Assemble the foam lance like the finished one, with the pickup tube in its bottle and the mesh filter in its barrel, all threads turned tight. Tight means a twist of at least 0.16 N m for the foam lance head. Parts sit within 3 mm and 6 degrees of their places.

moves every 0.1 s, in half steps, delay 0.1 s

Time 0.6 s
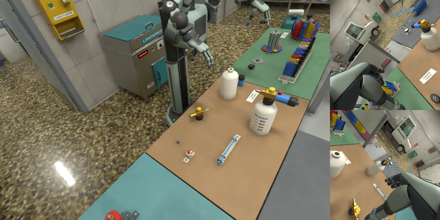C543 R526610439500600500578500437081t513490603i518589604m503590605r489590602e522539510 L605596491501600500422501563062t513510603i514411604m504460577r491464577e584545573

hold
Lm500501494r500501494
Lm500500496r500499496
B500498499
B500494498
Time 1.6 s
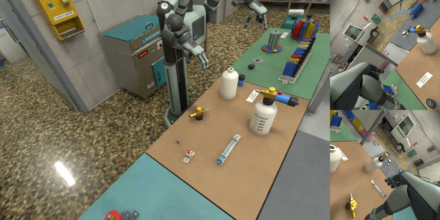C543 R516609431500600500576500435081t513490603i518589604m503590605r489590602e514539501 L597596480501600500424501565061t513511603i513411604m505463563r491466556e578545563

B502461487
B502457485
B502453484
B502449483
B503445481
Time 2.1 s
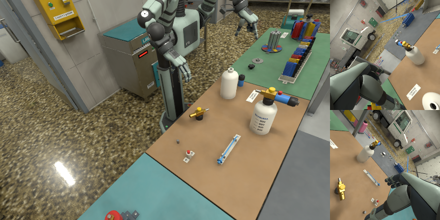C543 R494610412500600500572500431081t513490603i518589604m503590605r489590602e496539482 L577596457501600500428500569061t513511603i513411604m505463563r491466556e563545541

B503441480
B503439480
L498500501 B502438479
B502437478
B503435478
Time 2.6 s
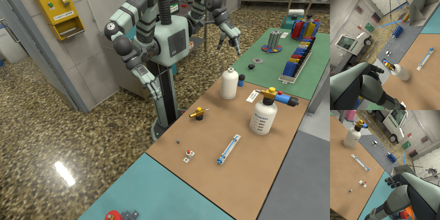C543 R461610388500600500567500426081t513490603i518589604m503590605r489590602e468539458 L547596426501600500433500574061t513511603i513411604m505463563r491466556e540545512

B503435479
B503435479
B503437479
B503438479
B502440479
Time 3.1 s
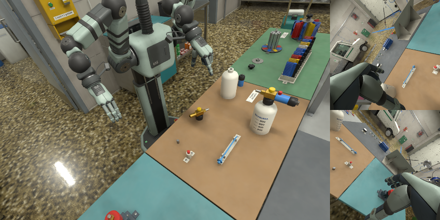C543 R425610366500600500561500421081t513490603i518589604m503590605r489590602e438539435 L514596397501600500439500580061t513511603i513411604m505463563r491466556e514545483

B502442480
B503445481
B503449483
B502452484
B502457486
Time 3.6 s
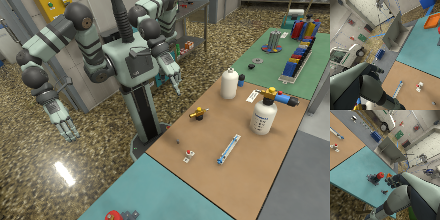C543 R393610350500600500555500417081t513490603i518589604m503590605r489590602e411539418 L484596375501600500445500583061t513511603i513411604m505463563r491466556e490545460

B502461487
B502466489
B501471490
B501477492
B501483494
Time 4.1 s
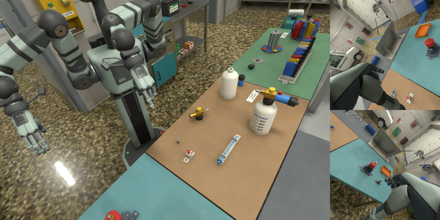C543 R374610341501600500552500414081t513490603i518589604m503590605r489590602e395539409 L466596362501600500448501586061t513511603i513411604m505463563r491466556e475545448

B501489497
hold
hold
hold
hold
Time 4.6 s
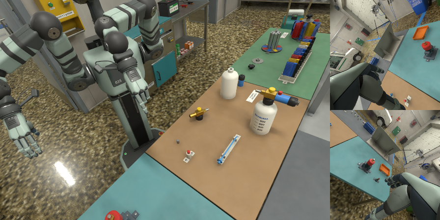C543 R371609340500600500551500414081t513490603i518589604m503590605r489590602e392539407 L464596361500600500449501586061t513511603i513411604m505463563r491466556e473545446

hold
hold
hold
hold
hold
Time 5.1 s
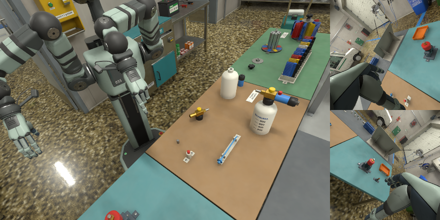C543 R371610340500600500551500414081t513490603i518589604m503590605r489590602e392539407 L463596361501600500449500586061t513511603i513411604m505463563r491466556e472545446

L531526494500494500500t500498501i500502501
L561554482500490500500t500494501i500505501
L577570478500488500500t500491501i500508501
L577570480500488500500t500489501i500509501
L575570485500488500500t500491500i500508499
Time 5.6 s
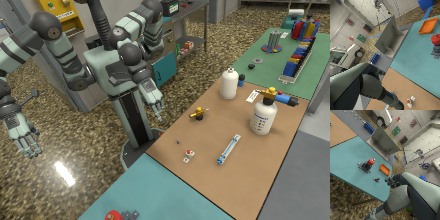C543 R371610340500600500551500414081t513490603i518589604m503590605r489590602e392539407 L478609356501600500442500581047t513502605i513422607m505463563r491466556e480551441

L573568487498488501500t500494499
L572570490498490501500t500495499
L572572492500490500500t500493500i500503499
L572574492500490500500t500490500i500507500
L573574494500490500500t500490500i500510500
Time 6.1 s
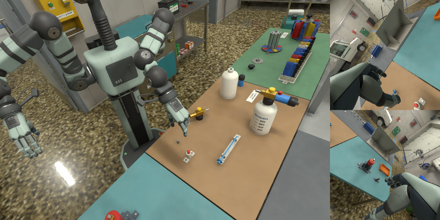C543 R371610340500600500551500414081t513490603i518589604m503590605r489590602e392539407 L497629352500600500434500575031t513490605i513430605m505463563r491466556e490560435

L571574496498490501500t500491500i500511500
L568574499498492501500t500497499i500506499r500500499
L568574501499492498500t501478494i502523494m500500498r500500498
L568576501499492498500t499500500i500501500m501500500r500501500
L566576501500492500500t500502501i500497501
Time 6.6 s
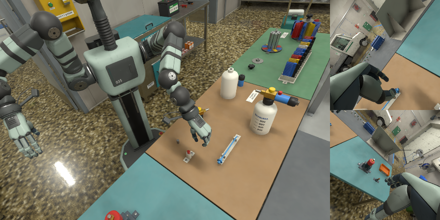C543 R371610340500600500551500414081t513490603i518589604m503590605r489590602e392539407 L515649351500600500428500570004t513473603i514450603m505464561r491466555e499572431

L565574504498494501500i499491502m500500501r500500501
L557568506498496501500i499497501
L551560505500496500500
L536542505e514544492
L522526505500498500500
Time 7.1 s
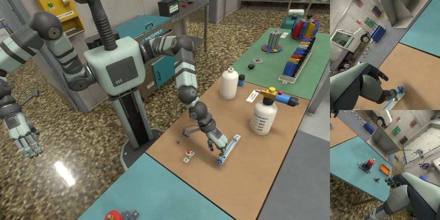C543 R371610340500600500551500414081t513490603i518589604m503590605r489590602e392539407 L530666351500600500425499567016t513480605i513441605m505464562r491466556e505585428

L509512504
hold
L501498502
hold
L501502502
L504522501
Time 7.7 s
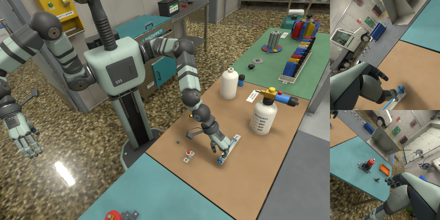C543 R371610340500600500551500414081t513490603i518589604m503590605r489590602e392539407 L531668351500600500425500566016t513480605i513441605m505464562r491466556e505587428

L508546500498498499500
L506562500
L502564501t500497500i500502500
L499550502t499494500i500506500
L499530502
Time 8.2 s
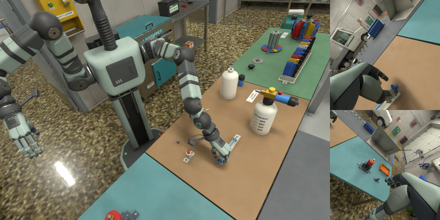C543 R371610340500600500551500414081t513490603i518589604m503590605r489590602e392539407 L533681350500600500424500566014t513479605i513442606m505464562r491466556e505597426

L501512502t500495500i501506500
Lt500495500i501506500
Lt500496500i500506500
Lt500495500i500506500
Lt500498499i500503499
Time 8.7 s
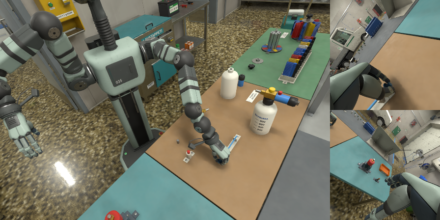C543 R371610340500600500551500414081t513490603i518589604m503590605r489590602e392539407 L533684350500600499425501566003t513473605i513451606m505464562r491466556e505599425

Lt500494498i501506498m500500499r500500499
Lt501490497i502510496m500500497r500500497
Lt501487496i502512496
Lt501488496m500500497r500500498
Lt501487496i502512496m500500497r500500498
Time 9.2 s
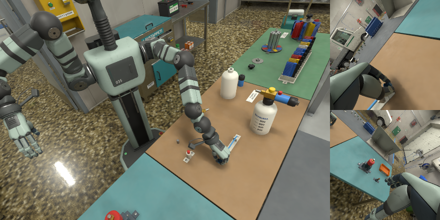C543 R371610340500600500551500414081t513490603i518589604m503590605r489590602e392539407 L533684350500600499424501566001t513472605i513452606m505463560r491466553e505598425

L499496504r500500498
Lt501488496m500500497r500500498
hold
Li502512495m500500498r500499498
Lm500500498r500499498
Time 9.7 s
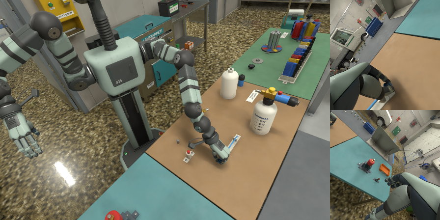C543 R371610340500600500551500414081t513490603i518589604m503590605r489590602e392539407 L532684350500600499424501566001t513471604i514452606m505463555r491465550e505598425

hold
L501482504m500499498r500499498
L501454504
L495424503497500503500
L483408505488502511500
L471402508482502519500
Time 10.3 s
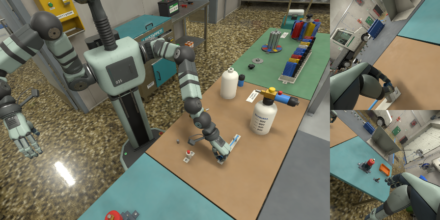C543 R371610340500600500551500414081t513490603i518589604m503590605r489590602e392539407 L532673350499600497425501566002t512471604i514452606m505462553r491464547e507588429

L461400508479502522500
L450404507479502522500e530448552
L444408506479502522500
L440412507479502522500
L436414506477502523500
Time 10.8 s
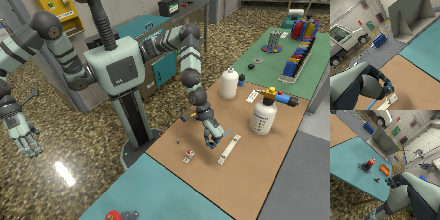C543 R371610340500600500551500414081t513490603i518589604m503590605r489590602e392539407 L517645352477595477426499567002t512471604i514452605m505462553r491464547e515573444

L432416507477502523500
L432418507479502522500
L432418507479502522500
L432420507479502522500
L434418507479502522500t502488496r500499499
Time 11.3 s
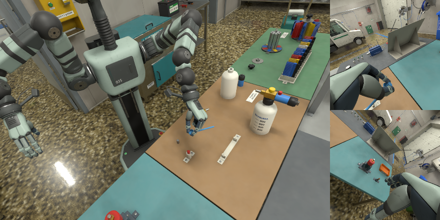C543 R371610340500600500551500414081t513490603i518589604m503590605r489590602e392539407 L500625352461583461427498569002t512471604i514452605m505462553r491464547e517565454

L436416506479502522500
L450434507482502517500e505494517
L474468505e506504507
L494492502499500502500
hold
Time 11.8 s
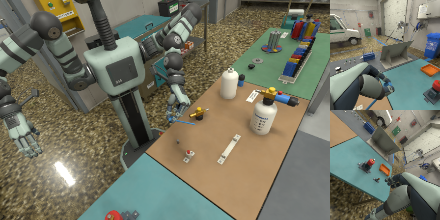C543 R371610340500600500551500414081t513490603i518589604m503590605r489590602e392539407 L488610353450571450429498570002t512471604i514452605m505462553r491463546e518563458

hold
hold
L499500504
L499500504t503488496
hold
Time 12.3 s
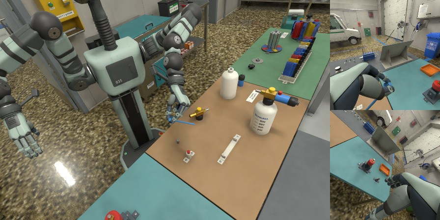C543 R371610340500600500551500414081t513490603i518589604m503590605r489590602e392539407 L488610353450571451429498570002t512471604i514452605m505462553r491463546e518563458

hold
hold
B500505504
B500513512
B499523521
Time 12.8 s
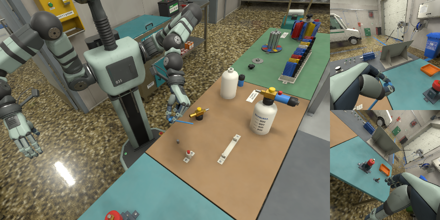C543 R372610340501600500552500415081t513490603i518589604m503590605r489590602e395539408 L489610354450571450428498569002t513471604i514452605m505462553r491463546e520563461

B499533530
B499541537
B498549544
B497554549
B497559554
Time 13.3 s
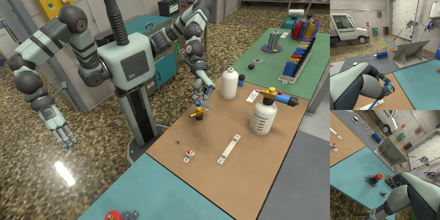C543 R413610350500600500564500423081t513490603i518589604m503590605r489590602e423539420 L526610381458571443418498558002t513471604i514452605m505462553r491463546e540563490

B497563558
R499498504 B496566560
B495568562
B496567561
B496566559
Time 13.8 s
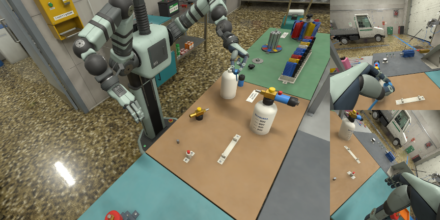C543 R463610372500600500578500438081t513490603i518589604m503590605r489590602e462539445 L568610425470571436409498540002t513471604i514452605m505462553r491463546e561563539

L494498500 B496563557
B497558553
B498552548
B498545541
B498537534
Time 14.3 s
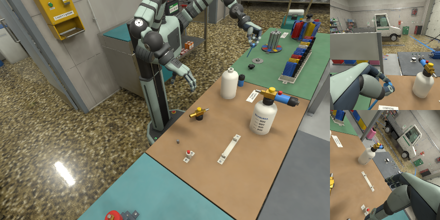C543 R508609404500600500589500454081t513490603i518589604m503590605r489590602e491539473 L600610476483571431402498522002t513471604i514452605m505462553r491463546e570563584

B499529526
B500520518
B500510509
hold
hold
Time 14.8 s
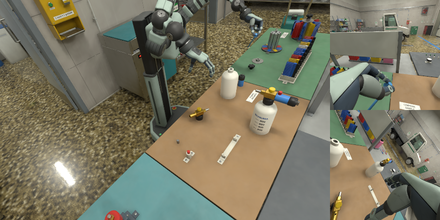C543 R522609417500600500592500461081t513490603i518589604m503590605r489590602e499539483 L608610497488571430401498515002t513471604i514452605m505462553r491463546e571563598

hold
hold
hold
hold
hold
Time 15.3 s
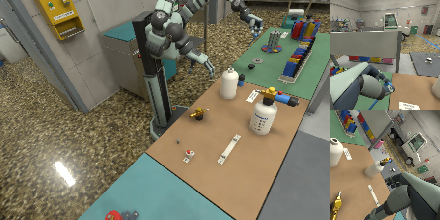C543 R521610416500600500592500461081t513490603i518589604m503590605r489590602e499539483 L608610495488571430401498515002t513471604i514452605m505462553r491463546e571563598

hold
L495498497498500501500
L481494484486502502500
L467488467472502505500
L462484456464502505500
